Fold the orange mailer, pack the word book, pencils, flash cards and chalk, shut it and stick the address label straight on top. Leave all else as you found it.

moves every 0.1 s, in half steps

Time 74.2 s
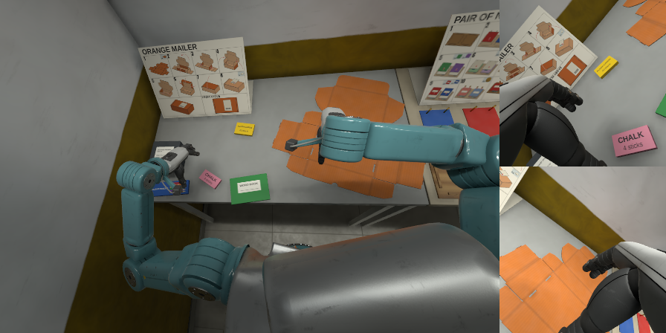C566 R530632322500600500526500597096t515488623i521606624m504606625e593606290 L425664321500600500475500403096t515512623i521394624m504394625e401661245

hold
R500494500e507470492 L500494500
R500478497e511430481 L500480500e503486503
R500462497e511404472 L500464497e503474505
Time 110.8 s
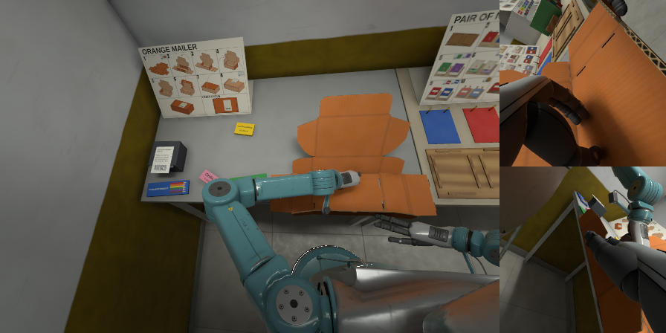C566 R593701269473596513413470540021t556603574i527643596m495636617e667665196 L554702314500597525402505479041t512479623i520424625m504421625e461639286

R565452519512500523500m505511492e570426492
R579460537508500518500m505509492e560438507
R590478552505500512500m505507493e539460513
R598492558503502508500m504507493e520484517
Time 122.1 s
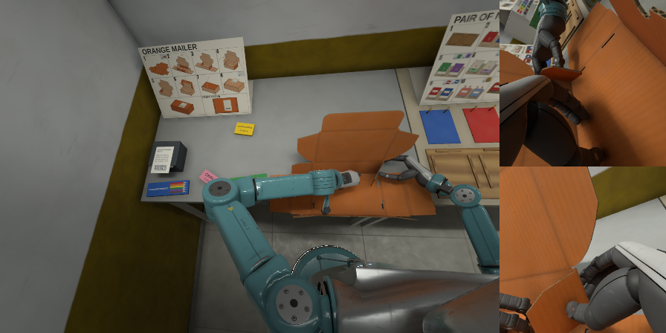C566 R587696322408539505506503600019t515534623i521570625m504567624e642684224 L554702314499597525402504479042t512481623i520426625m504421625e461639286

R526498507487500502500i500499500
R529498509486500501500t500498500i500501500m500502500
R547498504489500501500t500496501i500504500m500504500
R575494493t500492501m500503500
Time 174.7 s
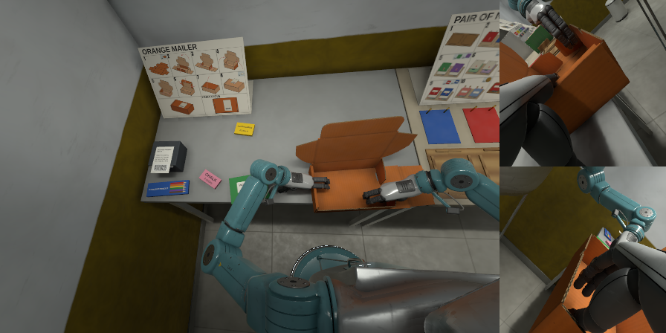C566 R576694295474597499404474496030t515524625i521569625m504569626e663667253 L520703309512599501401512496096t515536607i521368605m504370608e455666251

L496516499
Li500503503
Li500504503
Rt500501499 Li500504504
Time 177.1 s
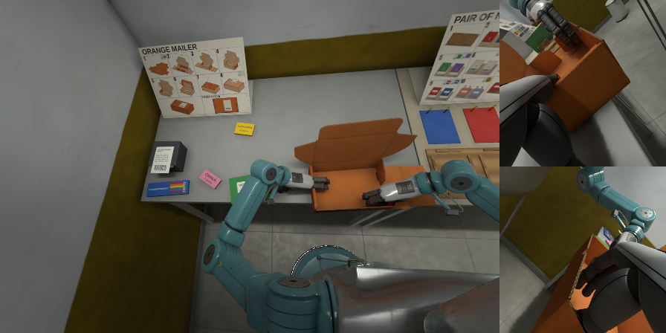C566 R575694294474597499403474497029t515525624i521569625m504569626e663667253 L520704309512599500401512496096t515536607i522372608m504370608e456666251

R491500477500510500500 L494502498
R491500477500510500500 Li500501501
R491500477500510500500
R491498479500508500500t501499501 L499502502i500499499e506506500
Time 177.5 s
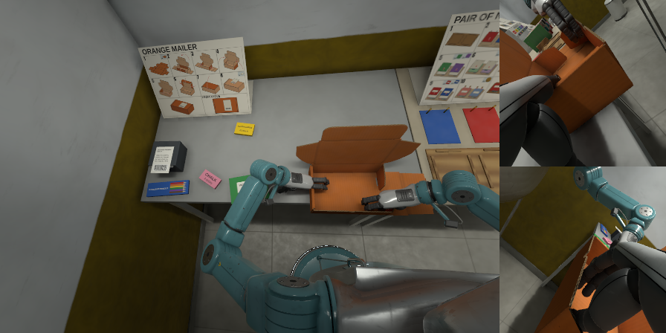C566 R573693289474597501403474504029t514525624i521569625m504569626e664668248 L519703309511599500401511496096t515536607i521374610m504370608e455666251

R494478495 L499488502i500498499
R494456513 L500476500i500498498
R489436525 L500480500i500498498
R486430525t500501500 L500492500i500498499
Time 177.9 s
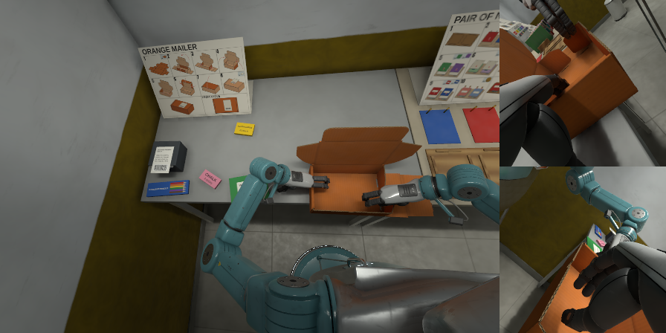C566 R571683292474597502404474505030t515524625i521569625m504569626e663667253 L519700309511599500401511497096t515536607i521372607m504370608e455666251

R491452516
R498482506 Li500499500
R500498500
hold
hold
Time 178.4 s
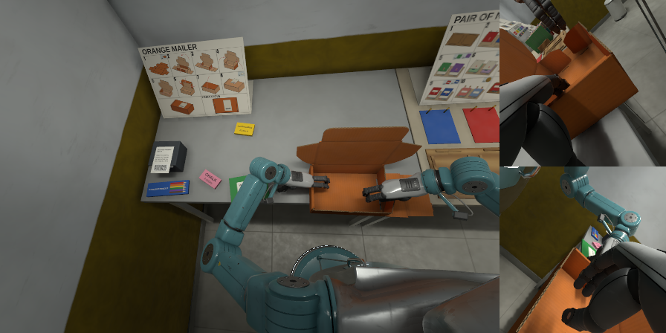C566 R571679293474597502404474505029t515524625i521569625m504569626e661666257 L519700309511599500401511497096t515536607i521370607m504370608e455666251

R517502493494512510500t500495500i500505500m500505500 L500472500t500495505i500507505m500506505
R532504485486522519500t500493500i500507500m500507500 L500444500t500489509i500513510m500511510
R540504482483526522500 L501432498t500488509i500513510m500511510
R538504483483526522500 L501432498t500491507i500512509m500512509
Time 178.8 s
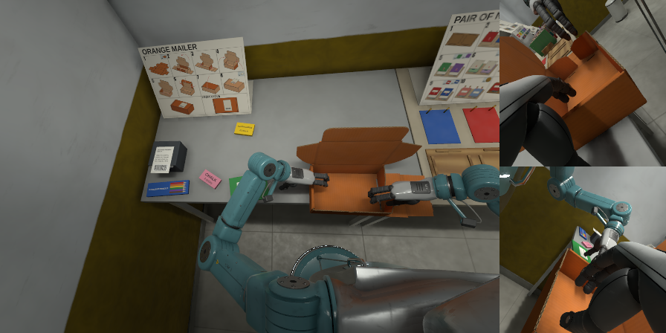C566 R575679291466594498407466517040t515520625i521574625m504574626e668666247 L519692309511599501401511497096t515529613i521379614m504377615e454663254

R537504482483528522500e537496418 L507436501499500502500t500494504i500512508m500513508
R537504482483528522500 L519444503497498503500t500496502i500513507m500513507
R537502482483526522500 L534464503495494503500t500496502i500515505m500513504
R536502483485526521500 L546484502495492503500t500495502i500514502m500513501
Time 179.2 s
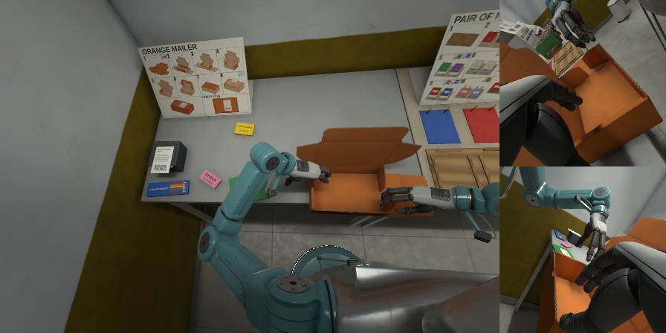C566 R583679286448585496421454542043t515518625i521576625m504576626e676664230 L523679309509600499401509494096t515520619i521396625m504394625e455661261

R534504482485526521500 L550498501495492503500t500493504i500510500m500512500
R534504482483526522500 L551502502495492503500t500493504i500510500m500512500
R534502482483526522500 L551504502493492505500t500490503i500512500m500513500
R534502482483526522500 L550504503493492505500t500488502i500513500m500512500
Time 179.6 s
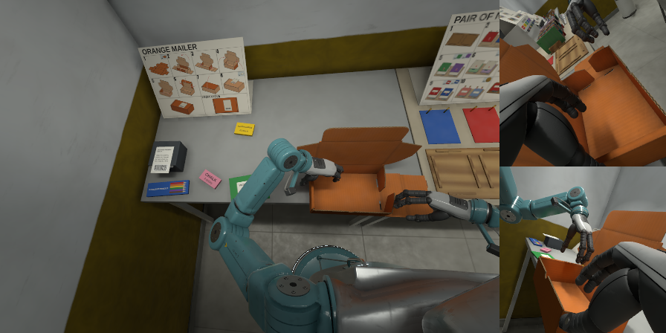C566 R590679283434575497439449561043t515518625i521576625m504576626e681658214 L534679310506600495401505488085t515511623i521412626m504410625e462663267

R533500481483526522500 L550506503495490503500t500490501i500504500m500506500
R533500481483526522500 L550508503495490503500t500488500i500504500m500505500
R531504482483526522500 L546512505495492503500t500487500m500504500
R530508484483526522500 L540520506495494503500t500487500
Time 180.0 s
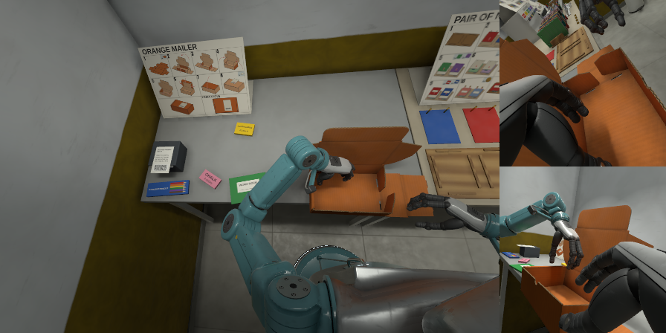C566 R596679279422563503462450577043t515518625i521576625m504576626e679655199 L544681310503599490402501482062t515496624i521419625m504419625e470665272

R527514481485526521500 L530528508t500496500i500503500
R525520480485526521500 L521534510500498500500t501486499i500510499m500506499
R524528478483526522500 L512538510t500496500i500499500m500500501
R523534480483526522500 L509538511500500500500t500489500i500504500m500502500
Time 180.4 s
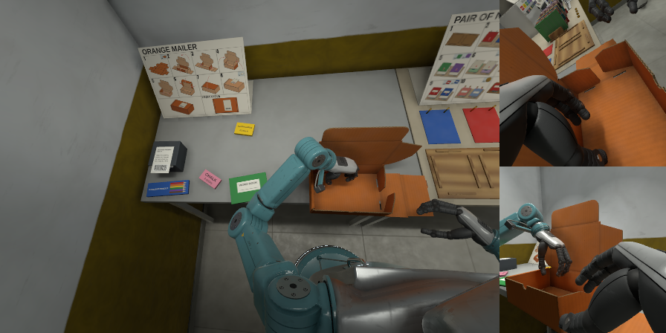C566 R602682275415551512486455588043t515518625i521576625m504576626e667656183 L549688312503599489402500480044t516484624i521426625m504423625e474667272

R521538479483526522500 L508538509t499503500i500495500m500497500
R521540479483526522500 L508540509i500497500
R520542480483526522500 L508540509m500498500
R521540481483526522500 L508538509t500502500
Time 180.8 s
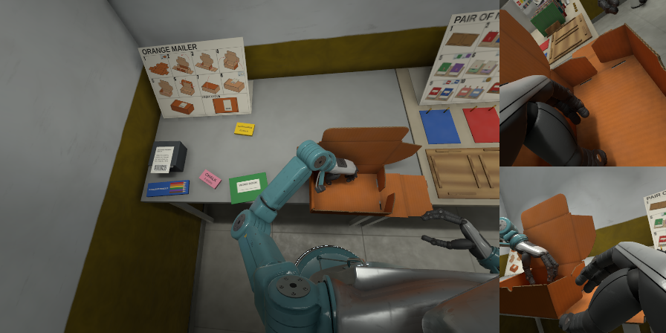C566 R606690271411538524510466593043t515518625i521576625m504576626e653657172 L551696314502599489402500480050t515486624i521421625m504420625e476669271

R521540481483528522500 L506536508
R520540480483526522500 L503534505
R519544484483526522500 L500530500
R518548489483526522500 L498526499
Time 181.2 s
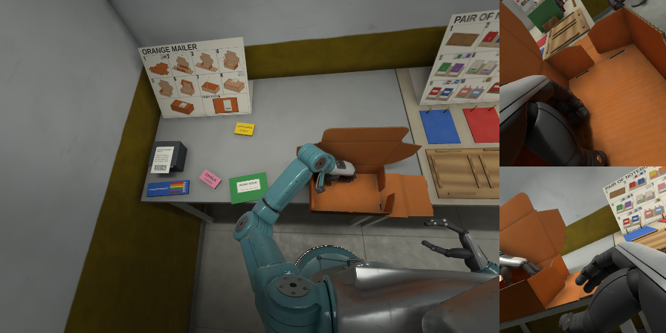C566 R611699268411526537533481592043t515518625i521576625m504576626e640658167 L552702315503599489402501480050t515486624i521421625m504422624e477670269

R514558499483526522500 L496526499
R511564512483526520500
R509552545487520515500e485536532 Lm500498502
R509526569493510508500 Lt500499501m500497502e505510488
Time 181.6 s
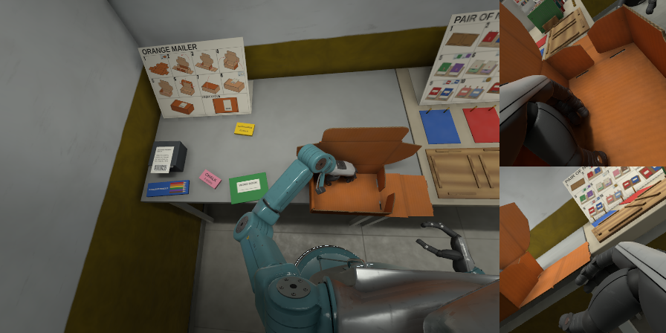C566 R614710271416518551551497586043t515518625i521576625m504576626e632663170 L552702315503599490402501480051t515487624i521421625m504422624e478670269

R508480558507498498500 Lm499497503
R505442528516488490500 Lt500498501m499496503
R498434511523482486500
R495446509527480484500 Lm499495503
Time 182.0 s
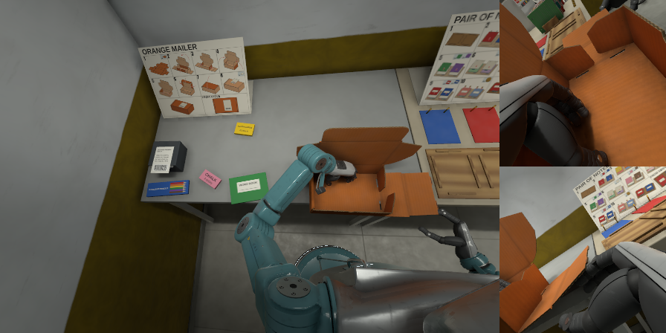C566 R614702279413517547545486588043t515518625i521576625m504576626e638666173 L552702315503600491402501480050t515487625i521421625m504422624e478671269

R492456512528480482500i500501500 Lm499495503
R490460512528480482500 Lm499494503
R488464514530480484500
R487468515529478485500 Lt500497500m499493503
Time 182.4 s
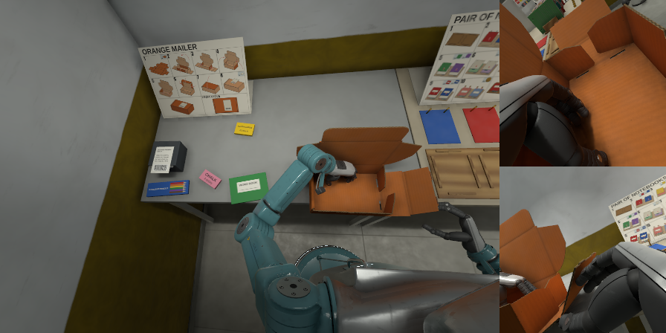C566 R612693280410520538528463588043t515517625i521575625m504576626e641668177 L552702315503600491402501480050t515487625i521421625m504422625e478671269

R483470517527478484500e528514532
R479472519527478484500e528514535 Lm499492503
R479474519529480485500i501502501e523516538
R479476519529480485500e518518540
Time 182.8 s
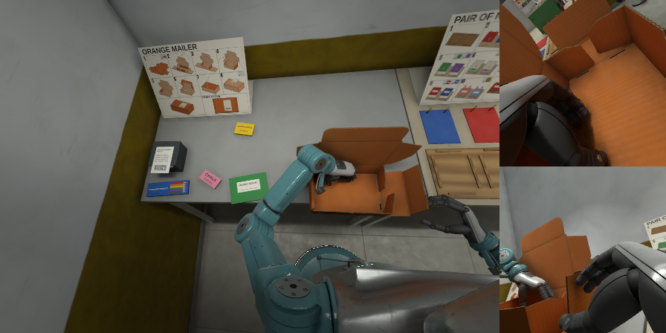C566 R609688283407524529512445583043t515517625i521575625m504576626e646671185 L552702315504600491402502480050t515487625i521421625m504422625e478671269

R476478519527480484500i500503500 Lm498491503
R473482522528478482500
R473484525528478482500
R473486525527480484500 Lt500497500m498490503
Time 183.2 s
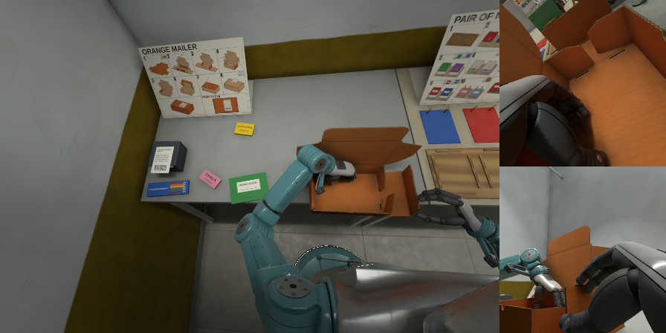C566 R603683287407531519490427567044t515517625i521578625m504575625e650675194 L552702315504600491402502480050t515486625i521421625m504422625e478671269

R475486523527480484500i500499500m500502500
R473488522527480484500i500498500
R472492526527480484500m500501500 Lm499489503
R471494525527480484500
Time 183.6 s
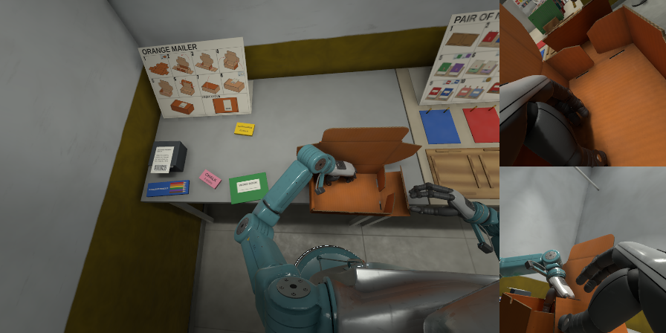C566 R598681291409539513472417548046t516516625i521577625m504577625e652678206 L552702315504600491402502480050t515486624i521421625m504422625e478671269

R471494525527480484500t499502499
R471494525527480484500t499499499i500503500m500503500 Lm499489503
R472498526528480482500t499494500i500505500m500505500
R472504526528480482500t499493500i500505500 Lm499488503
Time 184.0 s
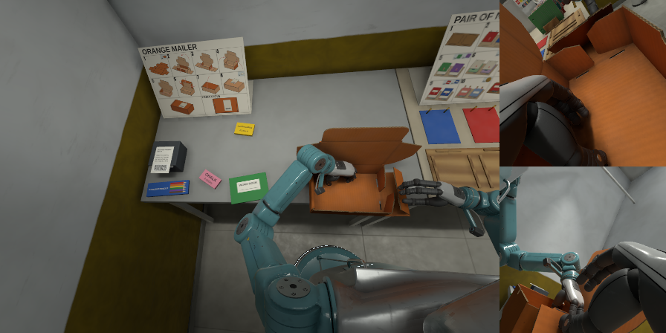C566 R592680295413548508455414525049t516516624i521579625m504579626e654679219 L552702315504600491402502480050t515486624i521421625m504421625e478671269

R472508526527480484500t499494500
R473510525526482485500t499496500
R484508515516488490500 Lm499488503
R493504508t499498500
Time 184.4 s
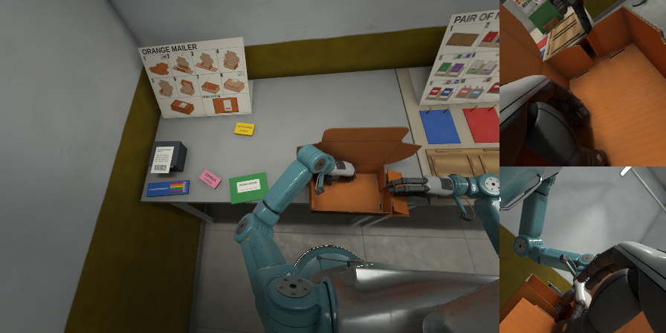C566 R587682299417555506445417504057t515510624i521582625m504582626e653680230 L552702315504600491402502480050t515486624i521421625m504421625e478671269

L498526499m499487503
Rt499500500
Lt501498500
Lt501499500
Rt499501500
R500502506
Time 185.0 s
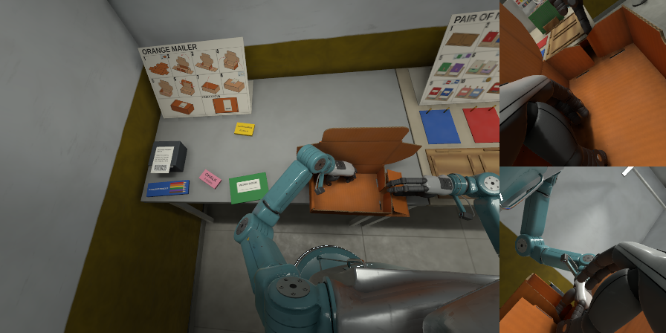C566 R587682299417556506444417504057t515510624i521582625m504582626e653680230 L552702315504600491402502480050t515486624i521421625m504421625e478671269

Rt499502500 Lm498486503
hold
hold
R510514495502502501500t500502500i500499500m500499500
R520526486503504503500t501508500i500495500m500497500
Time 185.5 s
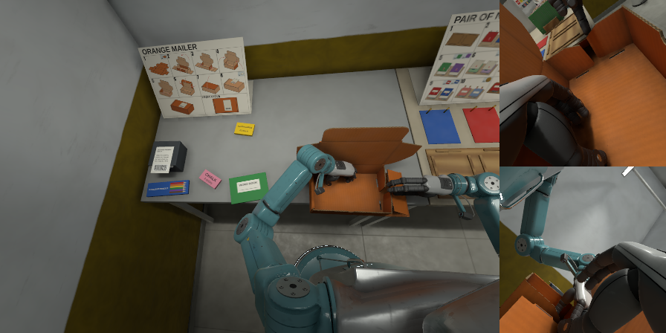C566 R588683299417556507445417504054t514512624i521582625m504582626e653680229 L552702315504599491402502480050t515486624i521421625m504421625e478671269

R523530480503506503500t502519498i500487499m500493499 Lm498485503
R521530481503506503500t502523496i500484498m500491498
R517528483504506501500t503529492i499479495m500486497
R516526485503506497500t503524492i499482495m501486497
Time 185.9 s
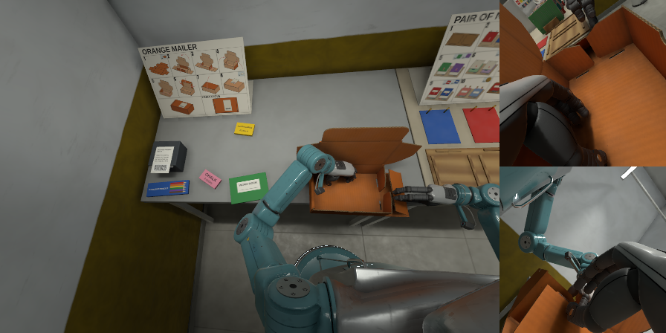C566 R592689295417554512446416503015t516537620i521564623m504571624e653680222 L552702315504600491402502480050t515486624i521421625m504421625e478671269

R515524486504506493500t502516494i500486496m501488498
R513522488504506490500t500505499i500493499m500492499e514492475 Lt501500500m498484503
R510520488505506485500t500498502i500497500m500497501e518490476
R509520489503506479500t498483507i500508504m499505504
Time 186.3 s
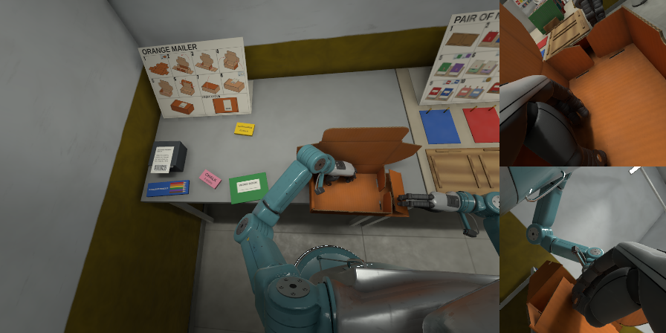C566 R595693291422559518440420504000t517546618i520557622m504559622e655678217 L552702315504600491402502480050t515486624i521421625m504421625e478671269

R507516492501504472500i501507503m500505503
R504512495500504466500t499487505i501504502m500502502
R501510496502504464500t500492502
R500510497502504464500t500491501i500502500m500502500 Lm499483503
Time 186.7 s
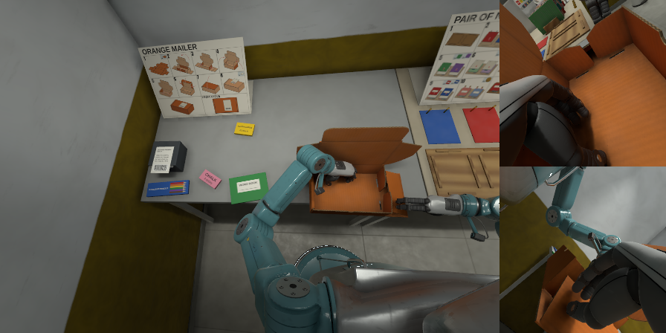C566 R597696290438576521423436505014t515534624i521562625m504563625e661675214 L552702315504600491402502480050t515486624i521421625m504421625e478671269

R503508500502502467500t500489501i500504500m500504500
R507506501502502473500i500503500m500502500
R507506501503502479500t500491501i500506500m500505500
R507506501502502483500t500499500i500504500m500503500 Lm498483504
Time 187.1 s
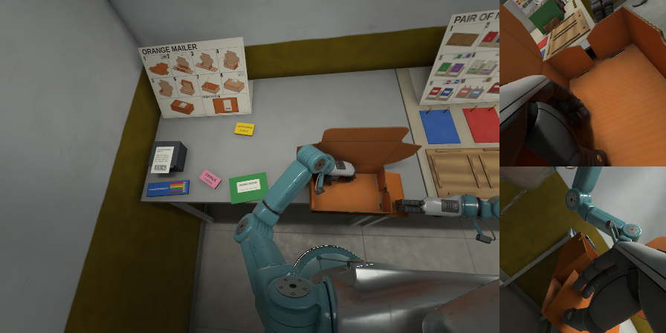C566 R598698289456587523412453505029t515523625i521567625m504566625e666672214 L552702315504600491402502480050t515486624i521421625m504421625e478671269

R507506501502502489500t500496500i500509500m500508500
R508506499502502494500t500501500i500504500m500503500 Lm498482504
R508512499504502511500t500495500i499509500m500507500 Lt501501501
R507516501506502526500t500498500i500504500m500502500 Lm498482503
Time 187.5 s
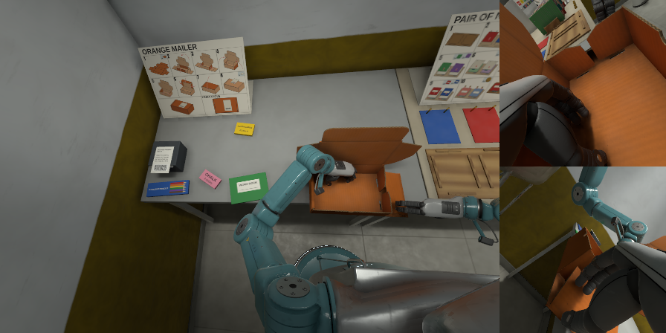C566 R600699289458587526411455506038t515521625i521575625m504573625e667671212 L552702315505599491402503480050t515486624i521421625m504421625e478671268

R509520502507502535500t500493500i500509500m500507500
R507520504505502536500t500498500i500504500m500502500
R500518503504502538500t501498500i500503500m500502500 Lm499482503
R495514503504502535500t501502500i500499500m500497500
